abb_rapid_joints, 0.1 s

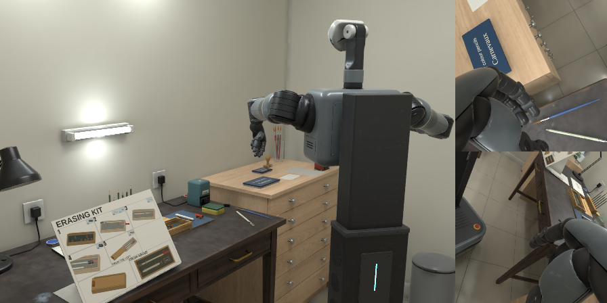R joints 37 66 -33 79 110 -93 -95, 526 -365 231, 1 1 -100, -32 95 1, 71, tips 17 -13 122, 29 105 123, 6 44 75, -13 40 66. L joints 81 22 -65 36 80 -88 -10, 688 156 297, -47 37 -80, -63 49 60, 30, tips 17 -24 124, 26 -70 125, 6 -70 124, -13 -40 66. Torso joints 754. Base. Camera -1341 694 696, 96 -19 -19, -19 -98 0
T_ROB_R: MoveAbsJ [36.6,65.5,-32.8,79.1,110.2,-93.3,-94.7], vmax, fine, tool0;
T_ROB_R: g_MoveTo 70.9;
T_ROB_R: Set_thumb [16.9,-12.9,121.9];
T_ROB_R: Set_index [29.0,105.0,123.5];
T_ROB_R: Set_middle [5.6,44.0,75.2];
T_ROB_R: Set_ring [-13.1,39.9,66.4];
T_ROB_L: MoveAbsJ [80.8,22.4,-65.0,35.8,79.9,-87.8,-10.2], vmax, fine, tool0;
T_ROB_L: g_MoveTo 30.0;
T_ROB_L: Set_thumb [16.6,-23.6,123.7];
T_ROB_L: Set_index [25.6,-70.2,125.0];
T_ROB_L: Set_middle [5.6,-70.1,124.5];
T_ROB_L: Set_ring [-13.1,-39.9,66.3];
Set_torso [753.7];
Set_base [0.0,0.0,0.0];

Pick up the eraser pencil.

T_ROB_R: MoveAbsJ [36.5,65.6,-32.7,79.4,110.2,-93.3,-94.4], vmax, fine, tool0;
T_ROB_R: g_MoveTo 70.5;
T_ROB_R: Set_thumb [16.8,-12.7,121.9];
T_ROB_R: Set_index [29.1,105.0,123.5];
T_ROB_R: Set_middle [5.6,44.0,75.1];
T_ROB_R: Set_ring [-13.0,39.9,66.3];
T_ROB_L: g_MoveTo 33.3;
T_ROB_L: Set_thumb [16.6,-19.6,124.7];
T_ROB_L: Set_index [25.6,-75.2,126.0];
T_ROB_L: Set_middle [5.6,-66.1,122.5];
T_ROB_L: Set_ring [-13.3,-40.1,65.9];
Set_base [-0.3,0.0,0.0];
